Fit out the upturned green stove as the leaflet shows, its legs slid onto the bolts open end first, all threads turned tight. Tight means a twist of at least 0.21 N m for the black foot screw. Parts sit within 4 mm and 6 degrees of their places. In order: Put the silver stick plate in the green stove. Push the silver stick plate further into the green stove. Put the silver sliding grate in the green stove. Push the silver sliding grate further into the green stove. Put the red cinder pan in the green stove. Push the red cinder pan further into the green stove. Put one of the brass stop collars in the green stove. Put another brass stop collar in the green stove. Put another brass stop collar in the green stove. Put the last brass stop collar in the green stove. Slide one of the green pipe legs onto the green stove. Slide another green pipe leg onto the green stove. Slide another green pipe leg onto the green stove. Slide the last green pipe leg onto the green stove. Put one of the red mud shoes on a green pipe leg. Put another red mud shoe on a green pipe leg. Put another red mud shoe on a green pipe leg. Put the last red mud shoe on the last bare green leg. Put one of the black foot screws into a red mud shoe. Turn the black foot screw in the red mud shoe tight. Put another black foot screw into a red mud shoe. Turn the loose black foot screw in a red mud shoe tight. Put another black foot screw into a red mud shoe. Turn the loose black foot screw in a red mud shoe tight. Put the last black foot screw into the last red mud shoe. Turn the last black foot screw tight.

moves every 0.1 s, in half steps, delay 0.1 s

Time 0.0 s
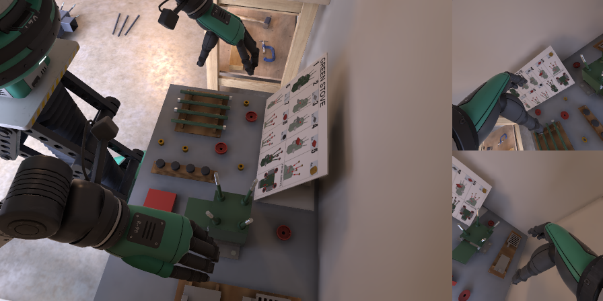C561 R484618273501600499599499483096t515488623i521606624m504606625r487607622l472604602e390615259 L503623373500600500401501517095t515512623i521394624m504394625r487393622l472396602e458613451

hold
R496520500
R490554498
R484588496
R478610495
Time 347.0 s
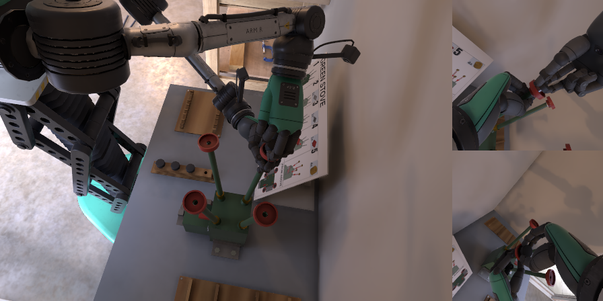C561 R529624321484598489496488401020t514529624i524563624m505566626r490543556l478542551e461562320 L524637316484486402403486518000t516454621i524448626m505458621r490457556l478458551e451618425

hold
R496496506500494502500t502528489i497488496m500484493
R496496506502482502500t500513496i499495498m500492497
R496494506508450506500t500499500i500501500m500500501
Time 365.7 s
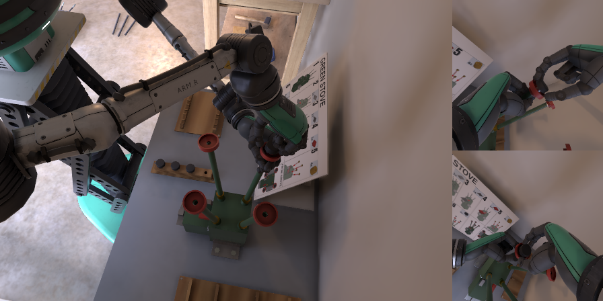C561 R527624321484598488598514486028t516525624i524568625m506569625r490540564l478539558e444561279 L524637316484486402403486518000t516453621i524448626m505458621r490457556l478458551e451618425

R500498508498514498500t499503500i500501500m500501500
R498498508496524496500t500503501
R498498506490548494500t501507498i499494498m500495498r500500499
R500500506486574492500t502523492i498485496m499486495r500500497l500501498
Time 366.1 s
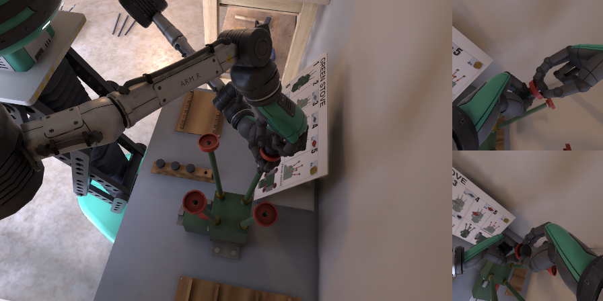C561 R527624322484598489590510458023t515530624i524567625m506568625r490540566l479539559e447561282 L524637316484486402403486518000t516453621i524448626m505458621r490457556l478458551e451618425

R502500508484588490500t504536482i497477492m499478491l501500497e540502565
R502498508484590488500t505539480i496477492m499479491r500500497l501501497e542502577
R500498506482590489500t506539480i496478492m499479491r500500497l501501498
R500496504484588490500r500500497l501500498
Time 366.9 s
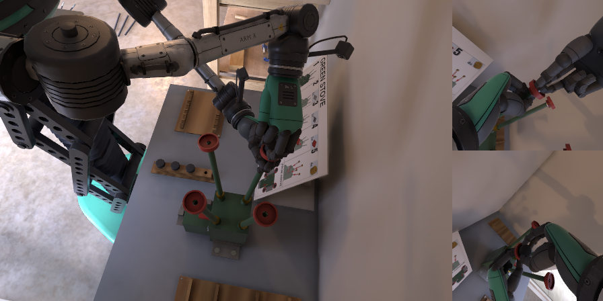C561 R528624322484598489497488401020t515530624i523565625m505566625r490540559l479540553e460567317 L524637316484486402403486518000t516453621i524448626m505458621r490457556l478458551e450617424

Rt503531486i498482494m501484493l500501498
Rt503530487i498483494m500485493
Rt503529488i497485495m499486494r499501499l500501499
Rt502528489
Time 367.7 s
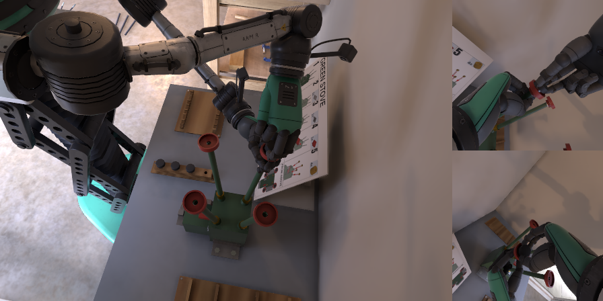C561 R528624321484598488507489401024t516527624i525565626m507566625r491541557l478541551e460567313 L524637316483486402403486518000t517453621i524448626m505458621r490457556l478458551e451617424

R498498506514410512500t499499500i500502500m500502500 L511512540
R496498506516398514500i500503500m500503500
R496498508518394513500t499497499i500505500m500505500r499500503l500500502
R498500510520392513500t499497500i499505500m500502500r499499504l501499505e449482405
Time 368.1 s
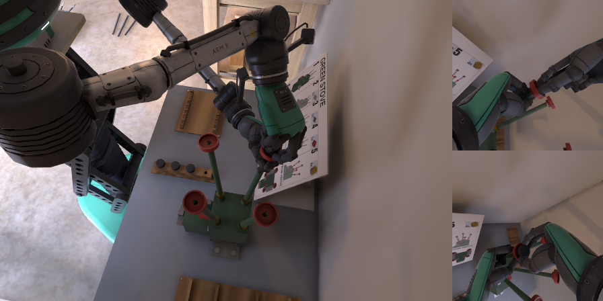C561 R527624321484598488571503430029t516525624i525568625m506570625r491540557l478541552e453562291 L524637316483486402403487519000t517453621i524448626m505457621r490457556l478458551e451618425

R498500510516406512500t499498500i499504500r499500507l500500504
R498498510510448506500i499500500m500499500r500500505l500500502
R500498512t500501500m500500501r500500502l500500502
Rr500500502
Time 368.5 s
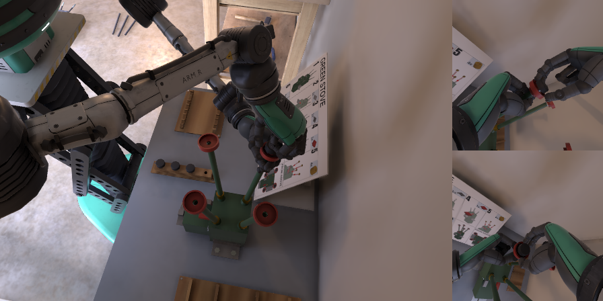C561 R527624321484598489594512467032t515523624i524571625m506569625r490540564l478540556e447560282 L524637316483486402403487519000t517453621i524448626m505457621r490457556l478458551e451618425

Rr500500502
Rt500504500i500496500m500496500l501499503
R498500510t500510500i500490500m500491500 L513512540
R496500512t500503500i500499500m500498500
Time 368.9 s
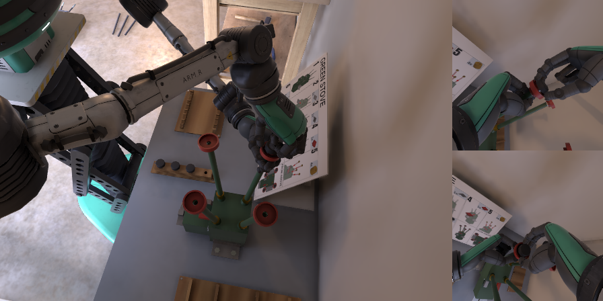C561 R527623321484598489594511467024t515528625i524568626m506566626r490540566l479539559e447560282 L524637316483486402403487519000t517454621i524448626m505458621r490457556l478458551e451618425

R494500514498502500500t501513496i499494498m500495497r500501499l500500499 L515514540
R492500514498506500500t503527489i498486495m499487493r500500497l500500497
R492500514498510500500t505537481i497478492m499479490
R494498514496520500500t505534483i497477492r500500497l501501497
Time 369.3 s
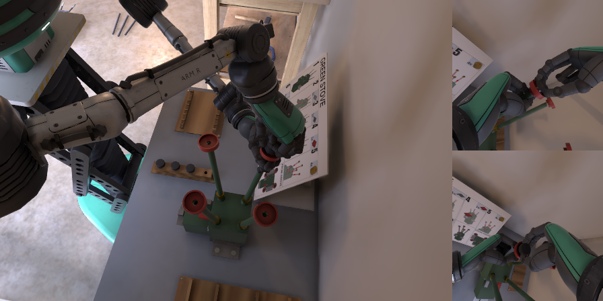C561 R527624321485598489592510463020t515533623i524569626m506567625r490540563l479539557e447560282 L524637316483486402403487519000t517454621i524448626m505458621r490457556l478458551e451618425

R496500516492540496500t505534483i496474491m500477490r500500497
R498500516490556494500l501501498 L515514542
R498500516488562494500r500500497l500500498
R501500518488562494500i496475491l500500498e532506559
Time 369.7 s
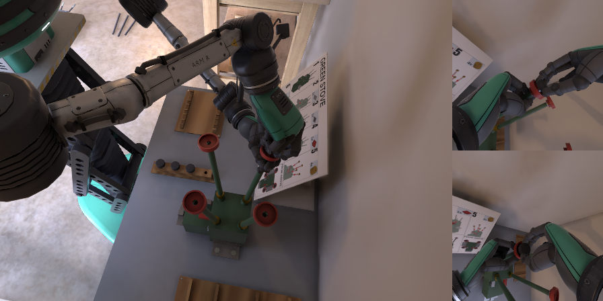C561 R527624321485598489573503431020t515533623i525568625m509567625r490540560l479540554e452562290 L524637316483486402403487519000t517454621i524448626m505458621r490457556l478458551e451618425

R501500518488564494500e532506567
R502500516488564494500t507535482i495476491r500501498l500501498e528508569
R502500516490564494500
R502500516488564494500 L515514540
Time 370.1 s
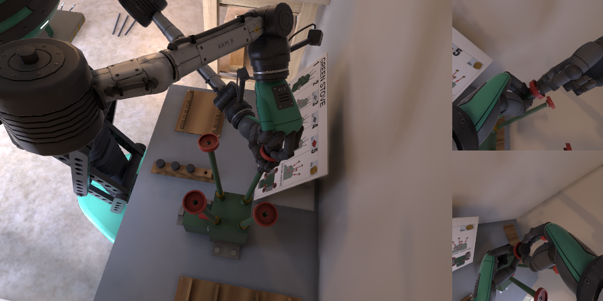C561 R527624322484598489533495406020t512533623i525567625m509567625r490541558l479541552e458563304 L524637316483486402403487519000t517454621i524448626m505458621r490457556l478458551e451617424

R502500516488564494500t510536482i495478492m496476489r499501499l500501499
R502500514490554494500
R500500514494530496500
Rt511536481r500501499
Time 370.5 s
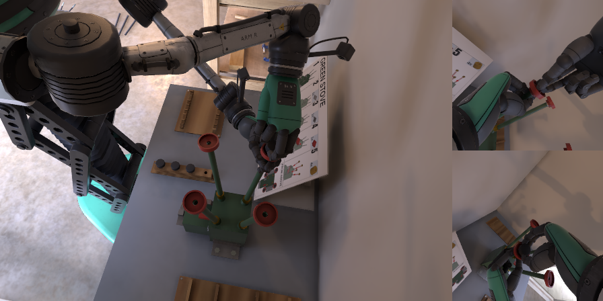C561 R528624322484598488497488401019t511533623i525567625m510567625r490542557l478542551e460567318 L524637316483486402403487519000t517454621i524448626m505458621r490457556l478458551e451617424

hold
Rt513536481r500502499
Rt508523491i497486496m497484494r500501500
R500498512t501504499i499498499m499497499r500499500
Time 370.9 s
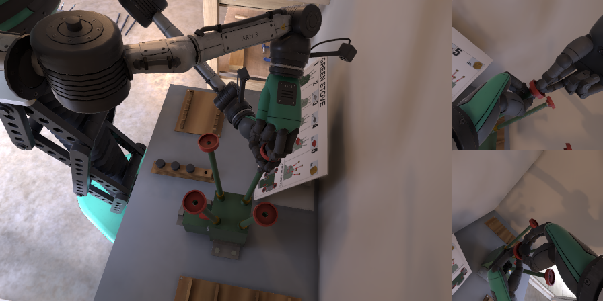C561 R528624322484598488497488401020t512532623i525567625m510567625r490543556l478542551e460567318 L524637316483486402403487519000t517454621i524448626m505458621r490457556l478458551e451617424

Rt499499500i500501500m500501500
R500498508t500499500i500502500m501501500
R500498506t501499500i500502500m501502500
Rt501498500i500502500m500502500
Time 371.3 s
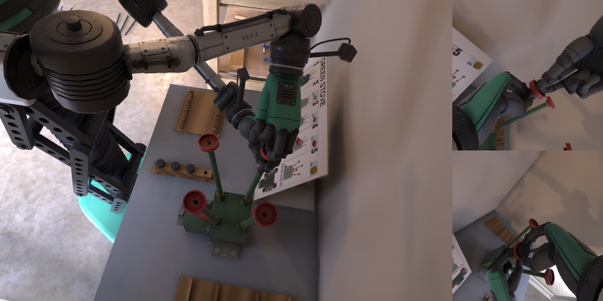C561 R527624322484598489497488401025t511529623i526569625m510570625r490542556l478542551e460567318 L524637316483486402403487519000t517454621i524448626m505458621r490457556l478458551e451617424

R502498506t502493500i499505500m499505500r500499502l500499502
R502498506t504492500i498504500m498505500r500499506l500499503
R502498506t504494501i498501500m497503500l501497504
Rt502498501i499498500m498499500l501498505
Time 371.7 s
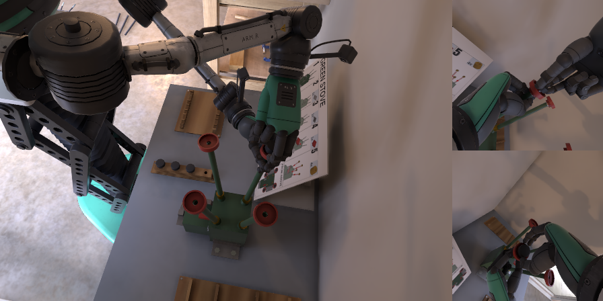C561 R527624321484598489497488401037t514522624i524573625m508574625r490540561l478540554e460567317 L524637316483486402403487519000t517454621i524448626m505458621r490457556l478458551e451618424

Rt501501501m498497500r500500502l500500503
Rm499497500r500500502l500500503
Rr500500502
Rr500500502
Rr500500502l501500501
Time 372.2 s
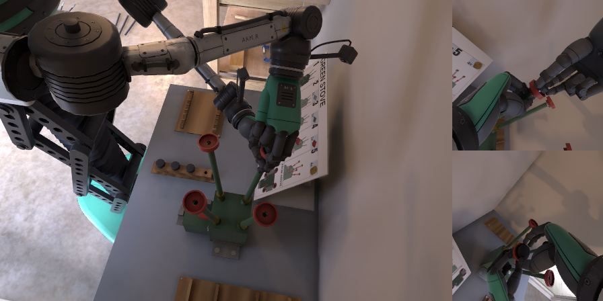C561 R527624321484598489497488401033t515523625i524571625m506571625r490540565l478539559e460567317 L524637316483486402403487519000t517454621i524448626m505458621r490457556l478458551e451618424

R502498514
R504498514
hold
hold
R502498510506462504500t500501500i500499500m500499500 L515514542
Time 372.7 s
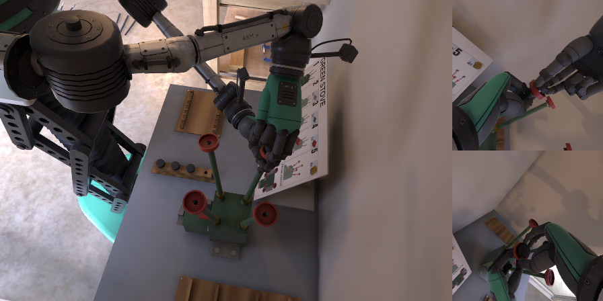C561 R528624322484598489497488401033t515523625i524571625m506571625r490540566l479539559e460567318 L524637316483486402403487519000t517454621i524448626m505458621r490457556l478458551e451618424

R500498510512424510500e483474402
R498498508514406512500e473470393 L517514542
R498500508516398514500e463476395 L517516544
R500498510514422510500
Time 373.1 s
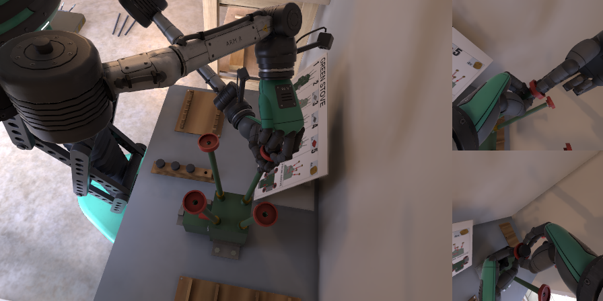C561 R528624322484598488551498414031t515524625i524570625m506570625r490540566l479539559e455562296 L524637316483486402403487519000t517454621i524448626m505458621r490457556l478458551e451618425

R500500512506464504500
hold
hold
R502498510
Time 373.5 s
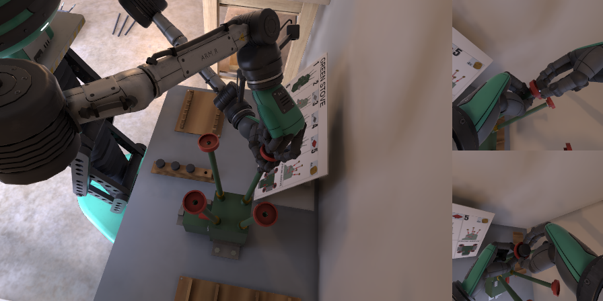C561 R527624322484598488571503430032t515524625i524570625m506570625r490540566l479539559e453561292 L524637316483486402403487519000t517454621i524448626m505458621r490457556l478458551e451618425

Ri500499500
Rt500504500m500497500
R502498512t500509500m500492500
R500500514t500502500m500499500
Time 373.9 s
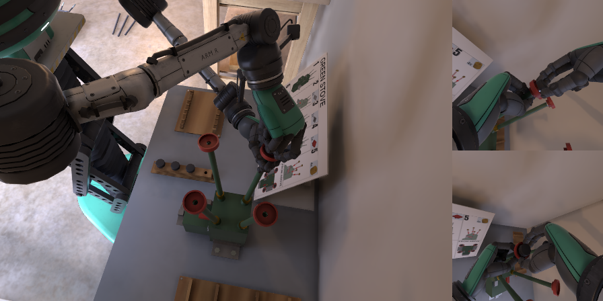C561 R527624322484598489571503430027t515527625i524570625m506568625r490540566l479539559e453561292 L524637316483486402403487519000t517454621i524448626m505458621r490457556l478458551e451618425

R498500516t501511497i499494499m500496498r500500499l500500499
R496500516498504500500t503524490i498486496m499489494r500500497l500500498
R496500516498510500500t505537481i497478493m499480491l500500497
R499500518496516500500i497477492m499480491r500500497
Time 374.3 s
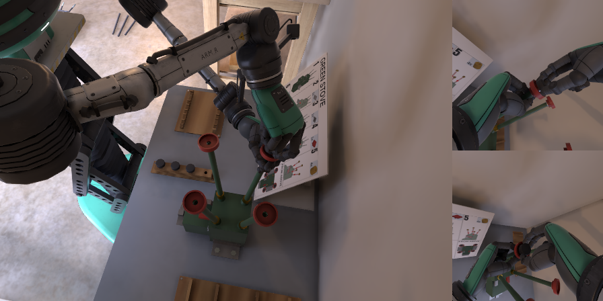C561 R527624322485598488569502428021t515533623i524570625m506569625r490540564l479539558e453561292 L524637316483486402403487519000t517454621i524448626m505458621r490457556l478458551e451618425

R501498518494536496500t505534482i497475491m500478490r500500497l501501498
R501500518490558494500l501501498
R503500518488566494500r500500497l501501498
R503500518488568494500i495477492m498477490l500500498e522510579
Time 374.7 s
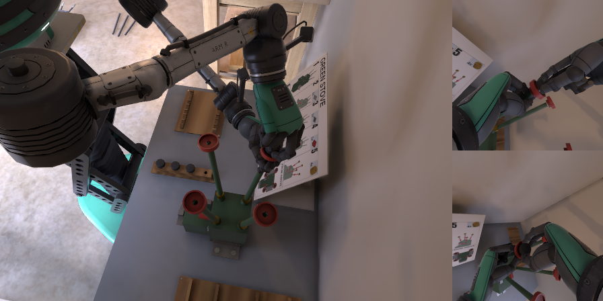C561 R527624322484598489544496410020t512534623i526568625m508569625r490540561l479540555e458564303 L524637316483486402403487519000t517454621i524448626m505458621r490457556l478458551e451618425

R503500518488568492500t510534482r500501497l500500498
R503498518488562492500
R499498518492538496500t513535482m498476490l500501498
hold
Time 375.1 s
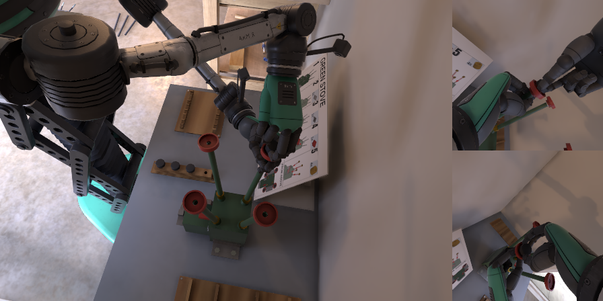C561 R529624322485598488500488401019t509534622i525567625m507570625r490541558l479540553e461567319 L524637316483486403403487519000t517454621i524448626m505458621r490457556l478458551e451617424

Rt515535481i496478492r499501499
hold
Rt511526489i497484495m499482493r500501499
R496498516t503508498i499495499m500495499r501500500
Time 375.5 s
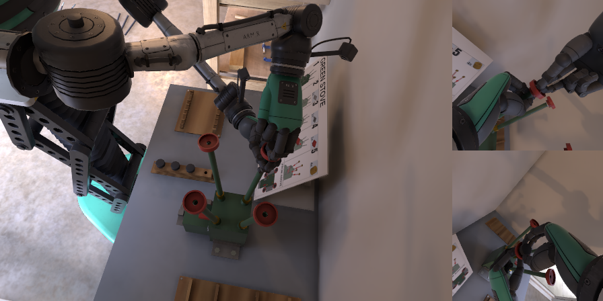C561 R528624322485598488498488401019t510534622i525568625m507570625r490542557l478541551e461567319 L524637316483486403403487519000t517454621i524448626m505458621r490457556l478458551e451617424

R496498514t499499500i499501500m500501500
R496498512t499499500i499501500r500499501
R498498508t500498500i499501500m500501500
R500498506t500498500i499501500m500502500
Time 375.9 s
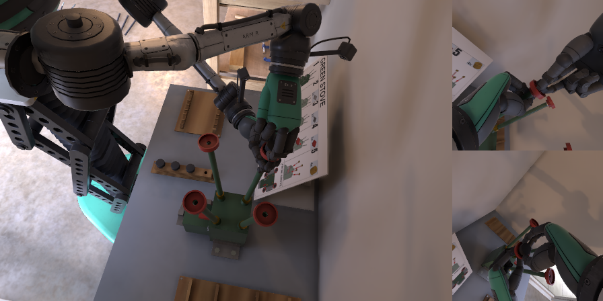C561 R528624323484598488498488401024t509532623i525570625m507571625r491541557l479541551e460567318 L524637316483486402403487519000t517454621i524448626m505458621r490457556l478458551e451617424

R502498506t501496500i499503500m500504500
Rm500503500
R502498508
Rt501496500i500499500m500499500r500500502l500499501
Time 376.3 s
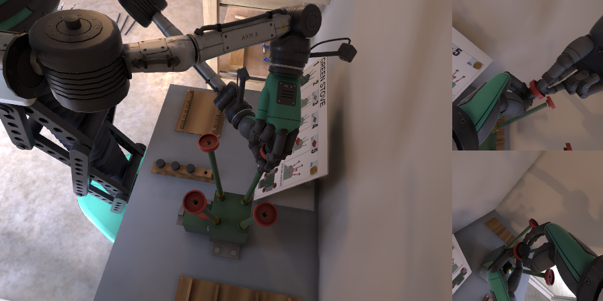C561 R528624322484598488497488401031t510528623i524573625m507575625r490541557l479541551e460567318 L524637316483486402403487519000t517454621i524448626m505458621r490457556l478458551e451617424

Rt503495501i500497500m499498500r500499504l501497503
Rt504496501m499496500l500499505
Ri499499500l500499504
R502498510t502499501r500500502 Lt503476487i495517493m499508495
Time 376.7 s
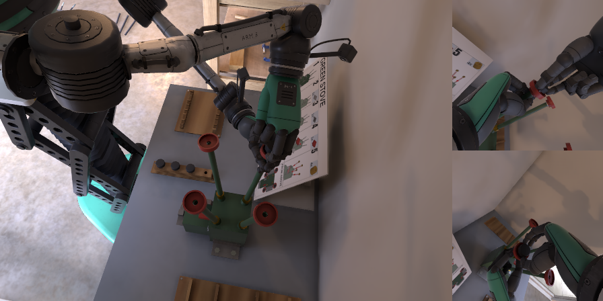C561 R528624322484598488497488401032t513524624i524570625m506572625r491540561l479539555e460567318 L524637316483486402403487519000t517454621i524448626m505458621r490457556l478458551e451617424

R500496510t502499501r500500502l500500502 L517514542t501493497i499505498m500503498
R500492512 L517514540t500501500i500500499m500499500
R502490512r500500502l501500502 L515514538i500500499
R502488510r500500502 L513510532t499500499i499499500m499500499
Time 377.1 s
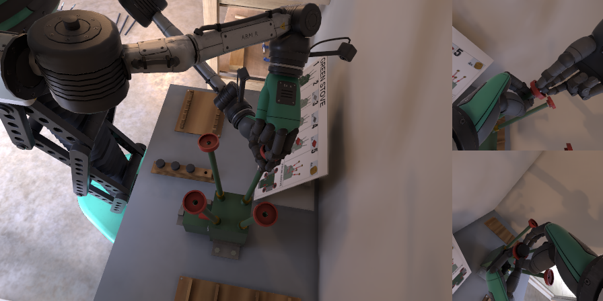C561 R527623322484598488497488401033t515523625i523571625m506571625r491540563l478539558e461566317 L524637317483486402403487518000t518458623i525446626m506454623r490457556l478458551e451618425

R502486510l500500502 L511508524t499498498i499498500m499503497
R504486506r500500502l500500501 L511508518t499501499i499494500m499497497r500501502l500501501
R504488504 L508506514t498510499i500486499m500487497r500502504l500502504
R502490504 L506504510t498517500i499484499m500481497l501503504
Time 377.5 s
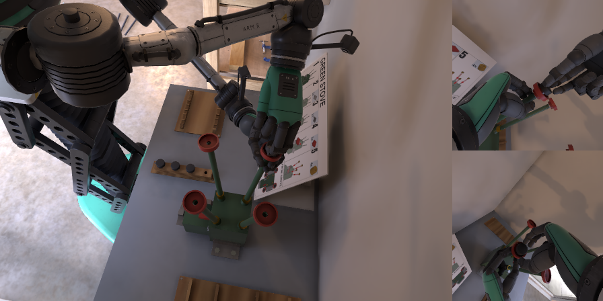C561 R528620323484598488497487401033t515523625i523571625m506571625r491540566l479539560e461565318 L525638319484486402402486517007t517466624i524441626m505445625r490458557l478459551e451618425

R502492504 L502502504t498518499i500490499m501480498r500501506l501501505
Lt499510500i500496500m501490501
L498500496t500500501m501499503r500500504l500500503
Lt500496501
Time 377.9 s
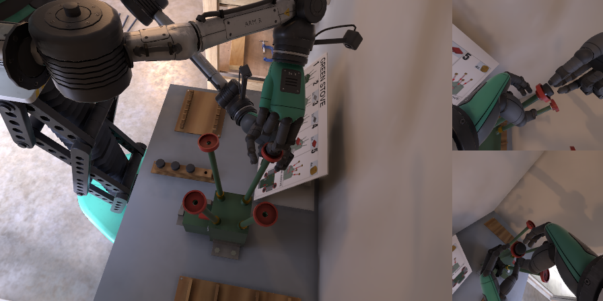C561 R528619324484598488497487401033t515523625i523571625m506571625r491540566l479539560e461565318 L526638319485486402402486517039t515482623i524428625m506426624r490459563l478460557e451618425

R498498500 Lr500500502l500500502
Lm500501500r500500502
Lt500499500l501500501
hold
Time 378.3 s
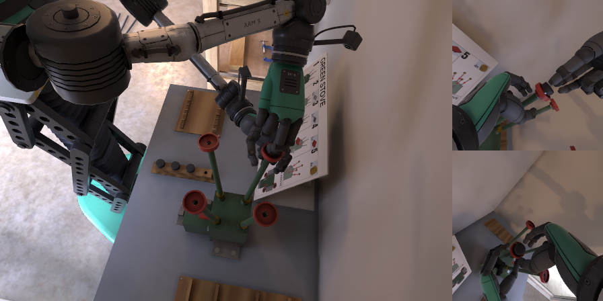C561 R528619324484598488497487401033t515523625i523571625m506571625r491540566l479539560e461564318 L526638319485486402402486517034t515478624i524428625m506429625r490459566l478461559e451618425

R500500500
R500500496
R498500494
R498500492
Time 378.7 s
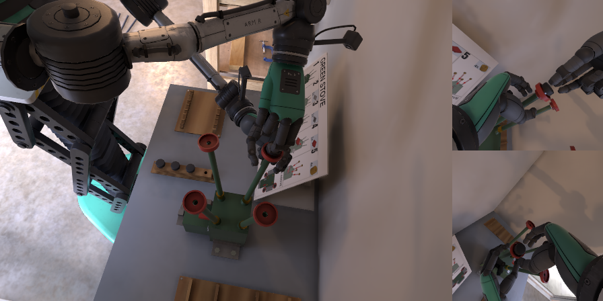C561 R528619323484598488497487401033t515523625i523571625m506571625r491540566l479539560e461564317 L526638319485486402402486517034t515478624i524428625m506429625r490459566l479461559e451618425

R498500494
hold
hold
R502486502500490498500 L500500510
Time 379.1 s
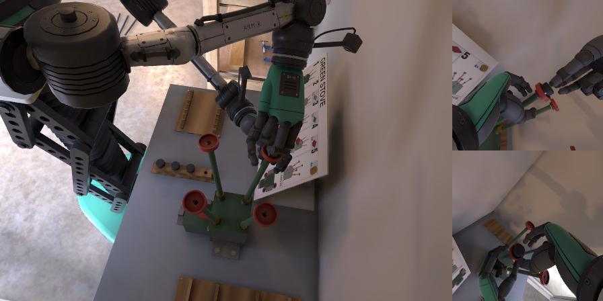C561 R528619322484598488497487401033t515523625i523571625m506571625r491540566l479539560e460564316 L526638319485486402402486517034t515478624i524428625m506429625r490459566l479461559e451618425

R502472504500478496500 L503502520
R500474500498462492500 L503502526
R496486498498446488500e482476420 L503502530
R494494498498440488500e471476413 L505504532
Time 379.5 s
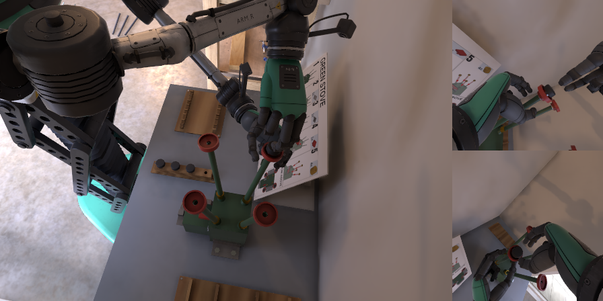C561 R529615322492598484518486403033t515523625i523571625m506571625r491540566l479539560e458560304 L526639323485487402402486517034t515478624i524428625m506429625r490459566l479461559e451618429

R492494498498438488500 L503504530
R492496498498436488500 L503506528
R494494498498438486500e456482423 L503500522
R494496498500448488500 L502500512
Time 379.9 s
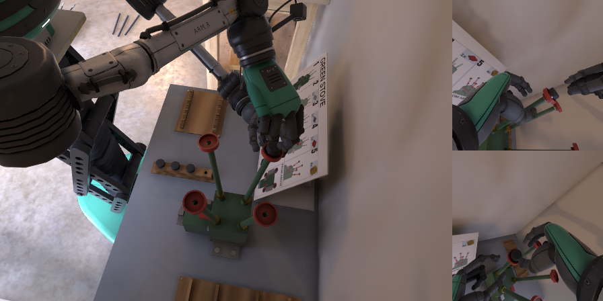C561 R528613322510598482559479422033t515523625i523571625m506571625r491540566l479539560e450556287 L527640330485487402402486517034t515478624i524428625m506429625r490459566l479461559e451619434

R494496498500458492500
R496498498500476496500
hold
hold
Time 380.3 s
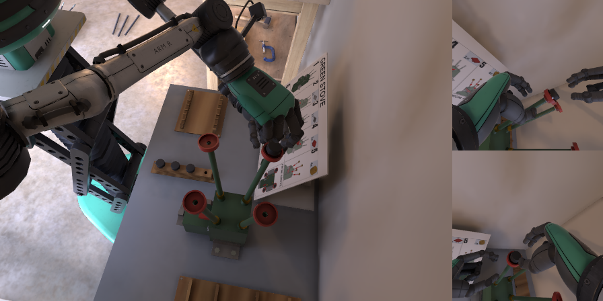C561 R527613321519597485576475440033t515523625i523571625m506571625r491540566l479539560e445555280 L527640330485487402402486517034t515478624i524428625m506429625r490459566l479461559e451619434

R502500502500500500500
hold
Re500530494
Re496564494
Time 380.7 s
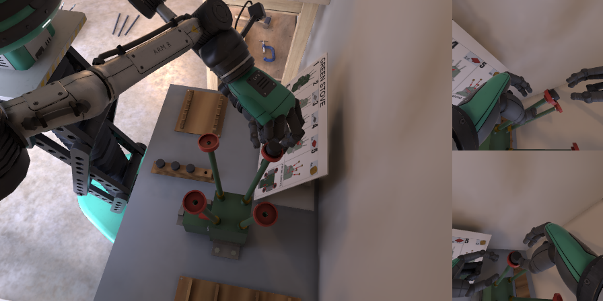C561 R528613322519597484576475440033t515523625i523571625m506571625r491540566l479539560e445558280 L528640331485486402402486517034t515478624i524428625m506429625r490459566l479461559e451619434

R500500500e492580494 L500500500
Re490580500
Re490580506
Re490576512
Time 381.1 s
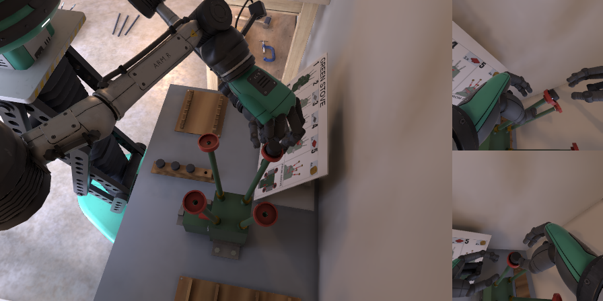C561 R528613322519597485576476440033t515523625i523571625m506571625r491540566l479539560e443575280 L528640331485486402402486517034t515478624i524428625m506429625r490459566l479461559e451618434

Re489578518
Re487578524
Re485576532
Re485574538
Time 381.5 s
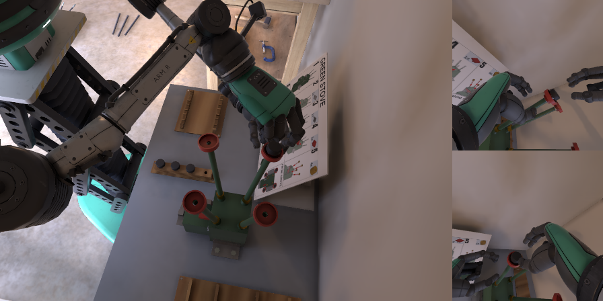C561 R528613322519597485576476440033t515523625i523571625m506571625r491540566l479539560e440591285 L527640331485486402402486517034t515478624i524428625m506429625r490459566l479461559e451619434

Re483572544
Re483570552
Re484564560
Re482560567
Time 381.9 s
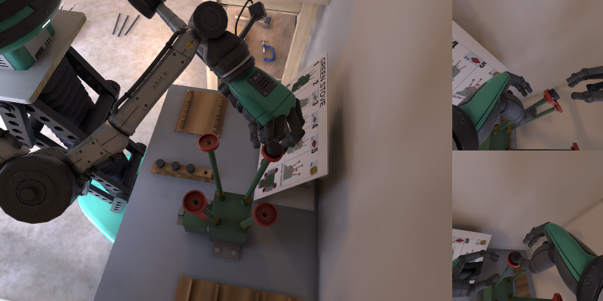C561 R528613322519597485576476440033t515523625i523571625m506571625r491540566l479539560e437606296 L528640331485486402402486517034t515478624i524428625m506429625r490459566l479461559e451619434

R500498500e482556573
Re482548581
R500500500500502498500e482542585
Re486526564
